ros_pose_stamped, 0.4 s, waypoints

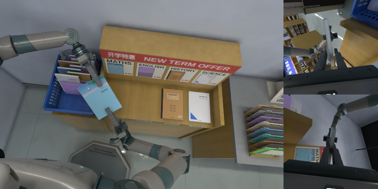R 417 -52 295, 54 61 58, -55 -26 79, 12. L 520 11 389, -54 -61 -58, 55 27 -79, 30. Base. Camera 194 -207 1248, 35 -1 -94, 21 -97 9
right_pose: {position: {x: 0.4170, y: -0.0521, z: 0.2945}, orientation: {x: 0.109, y: 0.446, z: 0.788, w: 0.411}}
right_gripper: {position: 0.0115}
left_pose: {position: {x: 0.5202, y: 0.0109, z: 0.3889}, orientation: {x: -0.410, y: -0.788, z: 0.446, w: 0.108}}
left_gripper: {position: 0.0297}
base: {forward: 0.0000, left: 0.0000, turn_left: 0.000}

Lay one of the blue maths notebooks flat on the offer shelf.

right_pose: {position: {x: 0.4122, y: -0.0591, z: 0.2891}, orientation: {x: 0.116, y: 0.448, z: 0.784, w: 0.414}}
right_gripper: {position: 0.0000}
left_pose: {position: {x: 0.5270, y: 0.0189, z: 0.3949}, orientation: {x: -0.410, y: -0.788, z: 0.446, w: 0.109}}
left_gripper: {position: 0.0697}
